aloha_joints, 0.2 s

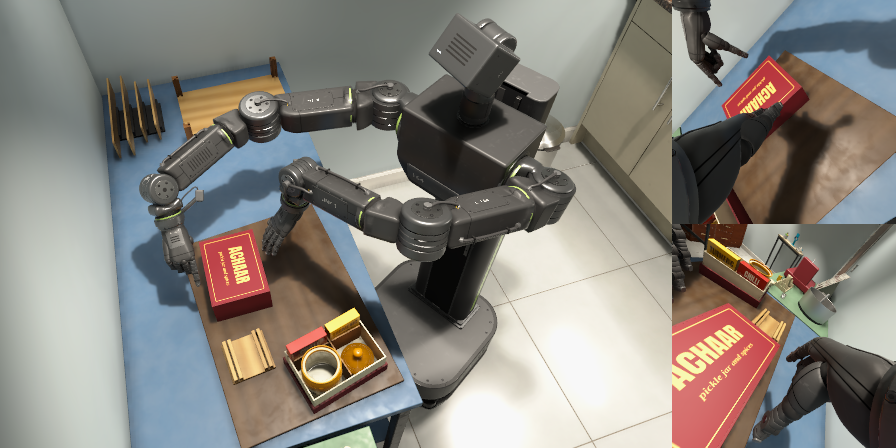R joints 89 46 -95 50 127 -70 -63, 626 -323 123, -6 3 -100, 49 87 0, 61, tips 13 -11 103, 13 89 104, 5 37 63, -8 34 56, -18 32 50. L joints 103 -16 -100 75 95 -75 61, 400 -207 144, -37 21 -91, -79 44 42, 25, tips 47 -87 63, 22 -121 81, 4 -129 85, -15 -121 82, -34 -103 72. Torso joints 708. Base. Camera 896 378 1163, -45 -41 -79, -68 73 0
[1.791, -0.274, -1.743, 1.302, 1.652, -1.304, 1.071, 0.31, 0.047, -0.087, 0.063, 0.022, -0.121, 0.081, 0.004, -0.129, 0.085, -0.015, -0.121, 0.082, -0.034, -0.103, 0.072, 1.554, 0.798, -1.650, 0.872, 2.221, -1.218, -1.102, 0.75, 0.013, -0.011, 0.103, 0.013, 0.089, 0.104, 0.005, 0.037, 0.063, -0.008, 0.034, 0.056, -0.018, 0.032, 0.050, 0.708, 0.000, 0.000, 0.000]

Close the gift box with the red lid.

[1.773, -0.275, -1.759, 1.302, 1.636, -1.287, 1.076, 0.31, 0.047, -0.087, 0.063, 0.022, -0.121, 0.081, 0.004, -0.129, 0.085, -0.015, -0.122, 0.082, -0.034, -0.103, 0.071, 1.534, 0.798, -1.647, 0.876, 2.221, -1.201, -1.109, 0.76, 0.013, -0.011, 0.103, 0.013, 0.089, 0.104, 0.005, 0.037, 0.063, -0.008, 0.033, 0.056, -0.017, 0.033, 0.051, 0.708, 0.000, 0.000, 0.000]
